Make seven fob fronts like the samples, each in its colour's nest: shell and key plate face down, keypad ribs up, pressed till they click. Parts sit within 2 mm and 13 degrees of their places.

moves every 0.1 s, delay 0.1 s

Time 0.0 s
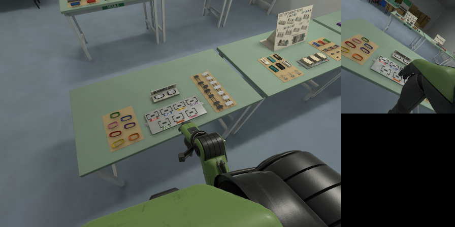C557 R516651312500600500471500596096t515488623i521606624m504606625r487607622e546632226

hold
B500500502
B500500508
B500500517
B500500526
R499500500 B500500534
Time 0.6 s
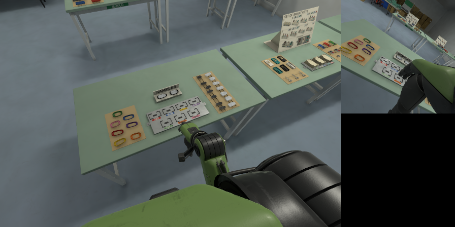C557 R516651312500600500471500596096t515488623i521606624m504606625r487607622e546632225

B500500541
B500500548
B500500555
B500500561
R499500500 B500500567
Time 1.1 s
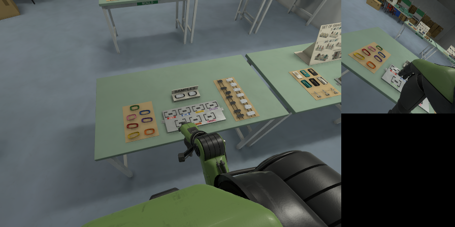C557 R516651311500600500471500596096t515488623i521606624m504606625r487607622e546632225

B500500572
B500500575
B500500578
B500500581
B500500584
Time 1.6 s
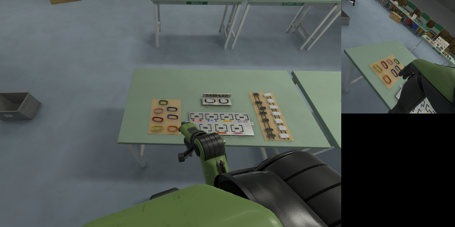C557 R516651311500600500471500596096t515488623i521606624m504606625r487607622e545632224

B500500584
B500500584
B500500583
B500500582
B500500579
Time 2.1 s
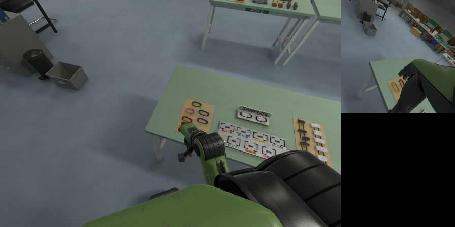C557 R516651311500600500471500596096t515488623i521606624m504606625r487607622e545632224

B500500576
B500500571
B500500566
B500500560
B500500554
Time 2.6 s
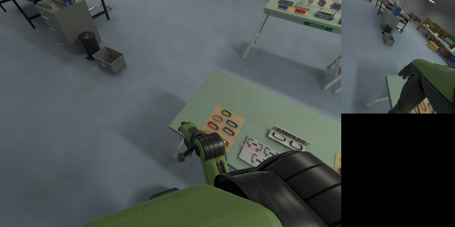C557 R516651311500600500471500596096t515488623i521606624m504606625r487607622e546632225

R500500500 B500500547
B500500541
B500500533
B500500525
B500500516
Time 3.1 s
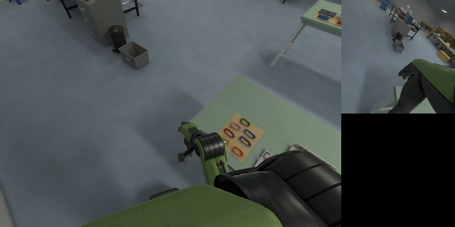C557 R516651312500600500471500596096t515488623i521606624m504606625r487607622e546632225

R501500500 B500500508
B506500502
B520500499
B535500498
B546500499
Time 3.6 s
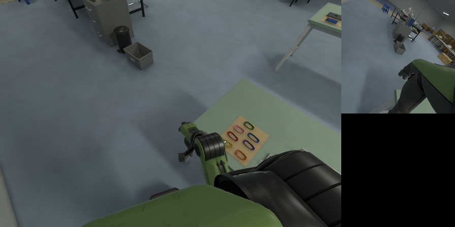C557 R516651313500600501471499596096t515488623i521606624m504606625r487607622e546632226

B549500499
B543500500
B530500500
B514500499
B503500490
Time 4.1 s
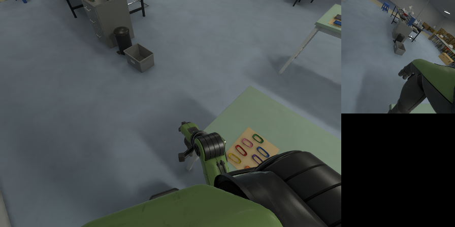C558 R517651311500600499471501596096t515488623i521606624m504606625r487607622e547632223

R501498496 B499500474
B499500456
B499500444
B500500437
R501500499 B500500435
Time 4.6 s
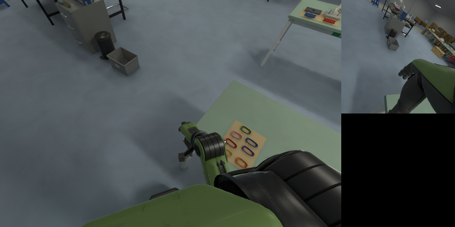C557 R516651311500600500471500596096t515488623i521606624m504606625r487607622e546632226

B500500440
B500500452
B500500467
B500500485
R498500501
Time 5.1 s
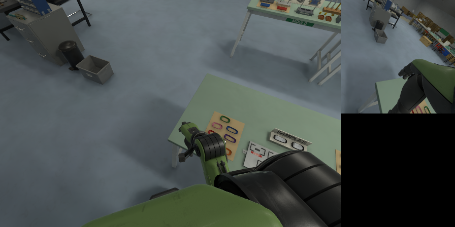C557 R516651311500600500471500596096t515488623i521606624m504606625r487607622e546632226

hold
hold
hold
hold
Rm500499500
Ri498500500m500488501r500494501
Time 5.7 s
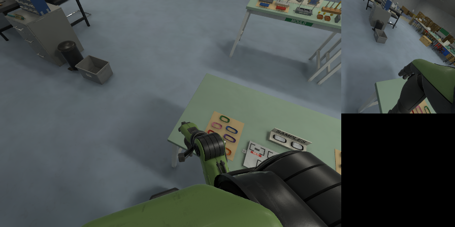C557 R516651311500600500471500596096t515488623i521606624m504606625r487607622e546632226

Ri496500500m500457488r500467498
Ri495500500m502442464r502438474
Ri496500500m502454454r502443453
Rm502478464r504468449
Rr502492471
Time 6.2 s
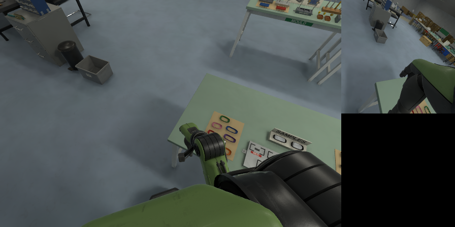C557 R516651311500600500471500596073t515488623i516605624m506546587r490542588e546632226

Rm500498493
Rm500500495r500500495
R502501502500501500500t500507501i500488501
R508504507500503499500t500512501i500483499
R514507513501506499500t500512501i500485497
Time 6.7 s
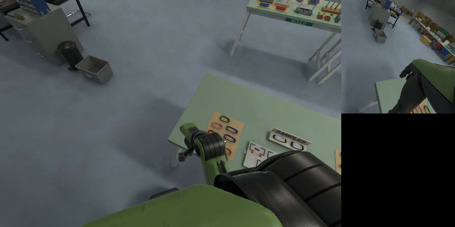C557 R517651312500600500472500596065t515491624i515598625m506544574r490540567e546632226

R519510518501508500500t500511498i500487486
R522514521501511500500t500511492i501488484
R523516523501513501500t500513484
R524518523501514502500t500511485
R525519524501514503500t500505495
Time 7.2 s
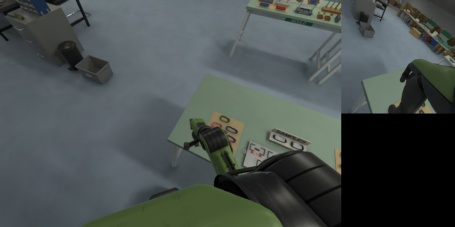C557 R527658322499600501491499600033t516512614i516577608m506544574r490540566e560632234

R527519524501515503500t499503500i500496499m500500498r500500498
R529520524501516504500t500500499i500499500m501500500r499500500
R531520523501516504500t500502498i500498500m500500499r500500499
R532520523502516504500t500503498i500498500m500500497r500500497
R534520523502517504500t500499499i499501500m500500501r500500501
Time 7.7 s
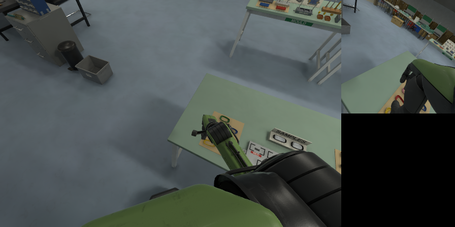C557 R542669335493600503520498598028t515516609i516575607m506544573r490540565e574628242

R536520523501518504500t501500498i500502501
R537519522502518504500i500503500
R536518520502517505500
R534516517502515504500
R529512514502513503500
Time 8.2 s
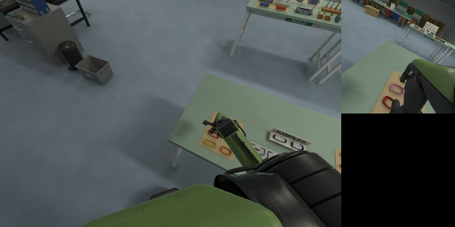C557 R560680346486599509550499587028t516517607i516577607m506544574r490540566e582624250

R521507509502509502500
R510503504501504501500
hold
hold
hold
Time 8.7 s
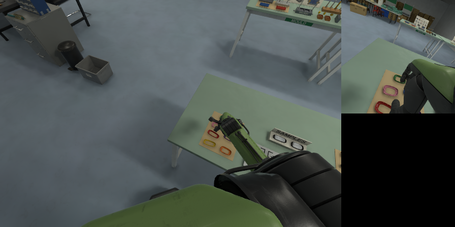C557 R567683349484598513559499581028t516517607i516577607m506544574r490540566e584623253

hold
R500501500
R500506500e500507500
R500514500e500515500
R500521500e499521500
R500526500e498523500
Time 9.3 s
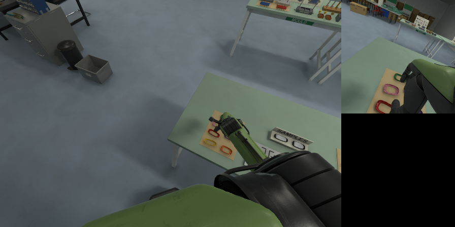C557 R567684349485598513559499581028t516517607i516577607m506544574r490540566e584622254

R499527500e498524500
R499524500e499523500
R499522500e500523500
R500523500e499523500
R500523500e499522500
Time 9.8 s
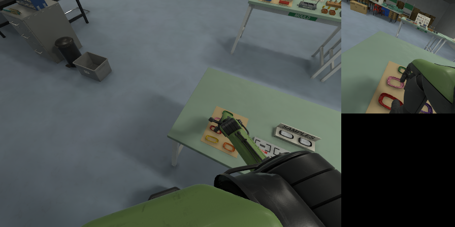C557 R567685349484598512559499581028t516517607i516577607m506544574r490540566e583622254

R499522500e500522500
R499519500e501521500
R500513499e503519500
R500506499
hold
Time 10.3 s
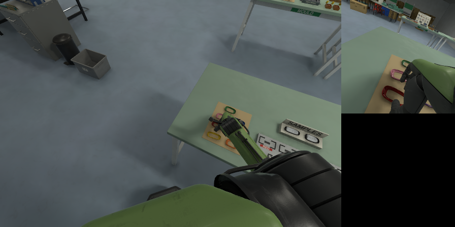C557 R567683349485598513559499581028t516517607i516577607m506544574r490540566e584622253

hold
hold
hold
R500506500
R500511499499500501500
R500511499
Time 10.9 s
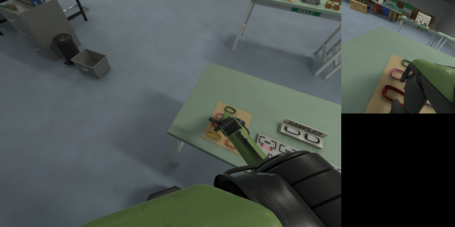C557 R567684349484598513559499581028t516517607i516577607m506544574r490540566e584623253

R500507500500500501500
R500505500
R500504500
hold
hold
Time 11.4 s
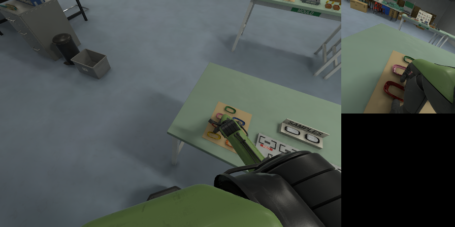C557 R567688349483598512559500581028t516517607i516577607m506544574r490540566e582624253

hold
Rt501509499i501492500
Rt501512500i501488501
Rt501506500i500499500
Rt500501499i500500499m500500498r500500498
Rt500501498i500500498m500500497r500500497
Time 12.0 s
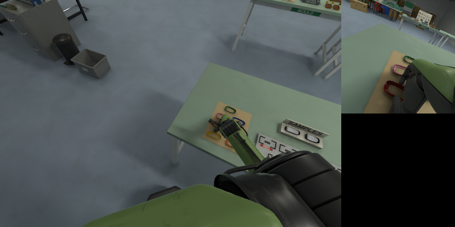C557 R567688349483598512559500581018t517525607i517571608m506544574r490540566e582624253

Rt500501499m500500497
Rt500502500i500497500m500500497r500500497
Rt500500501i500500501m500500502r500500502
Rt500502500i500498500m500500501r500500501
Rt500503499i500497499m500500498r500501498
R500497500t500504499r500500497
R499490500r500500497
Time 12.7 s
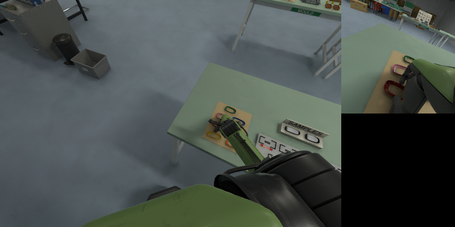C557 R567688349483598512559500581017t517525606i517570607m506544572r490540564e582624253

R504485499502500499500i500496499m500500497r500501497
R512484496504499499500m500500497r500501497
R522487492505498499500m500500497
R530490488505497499500m500501498r500501498
R538493485504497499500
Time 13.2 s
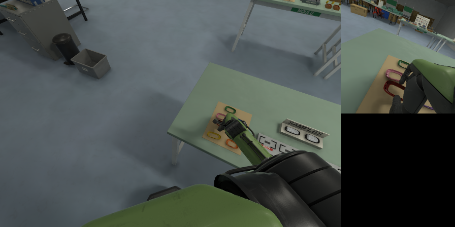C557 R572682347485597517558495582017t517525607i517570607m506544566r490542559e590619251

R542497483503496499500
R545500483501496500500
R547500484499496500500
R547500485498496501500
R547500486497497501500
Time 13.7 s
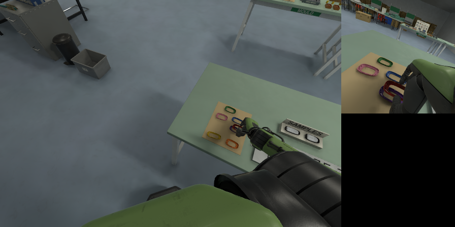C557 R595680339484597519552491585017t517525607i517570607m506545565r490542557e610597249

R547500486496497501500
R547500485495497501500
R542501483495498501500
R535503482495500501500
R526505483496501501500
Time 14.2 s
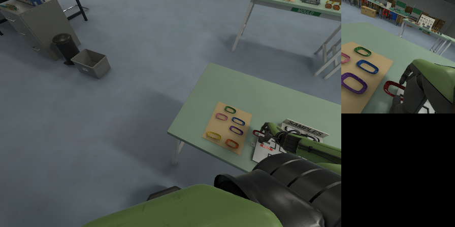C557 R619680330481598511547499588017t517525607i517570607m506545565r490542557e619579254

R516506485
R508505489
R503502495
R501500499500500500500
hold
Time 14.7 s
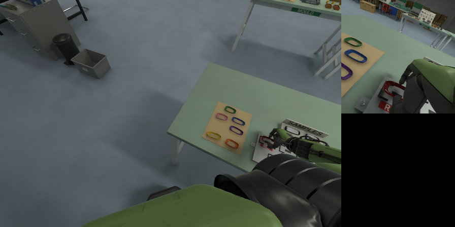C557 R627683324480598508548503588017t517525607i517570607m506545565r490542557e619578253

hold
R498502499499502498500
R498504498499504496500
R498505498500503497500
R499505499501501500500
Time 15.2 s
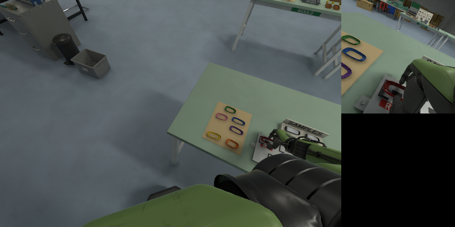C557 R627684323483598508551502586017t517525607i517570607m506545565r490542557e619579252

R500504500
R500503500501500501500
hold
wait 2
Rt500502499i500498499
Rt501500500i500499500
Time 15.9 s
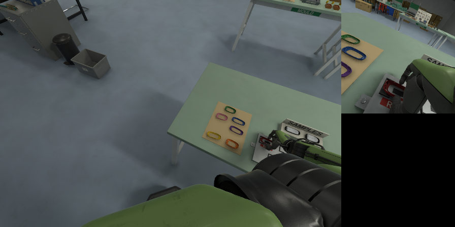C557 R627685323482598509551501586017t517525607i517570607m506545565r490542557e618582250

Rt500498500i500502500
Rt500497500i500503500
Rt499495500i499505500
Rt499494500i499505500m500499504r500499504
Rm500500506r500499505
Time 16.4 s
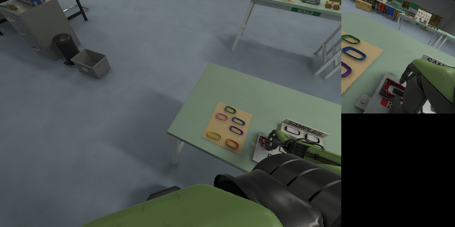C557 R627685323482598509551501586023t517521607i516574607m506545565r490542557e618582250

Rm500500506r500499505
Rm500500505r500499505
hold
R500496500499500500500m500499502
R500490500497500500500r500500501
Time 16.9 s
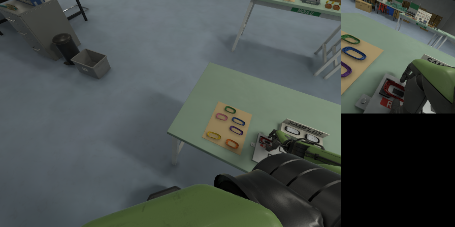C557 R627685323482598509551501586027t516518607i516576607m506544573r490541565e618582250

R500490501497500501500m500500501
R499495500
hold
hold
R500499500
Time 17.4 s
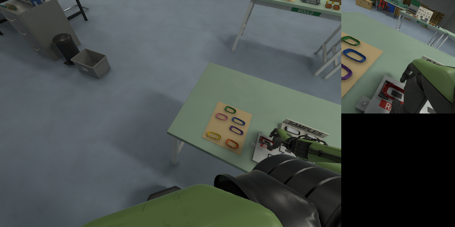C557 R627682323481598506551504586027t516518607i516576607m506544574r490541566e620577254

hold
hold
R492499507501499498500t500498500i500502500
R484498514503498496500
R475498519504498494500
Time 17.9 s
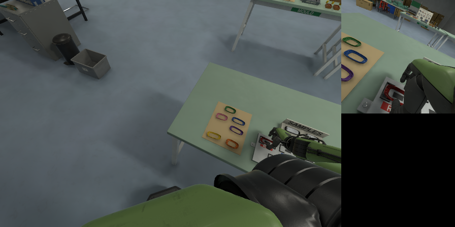C557 R625682325483598508550502586029t516517607i516577607m506544574r490541566e620577254

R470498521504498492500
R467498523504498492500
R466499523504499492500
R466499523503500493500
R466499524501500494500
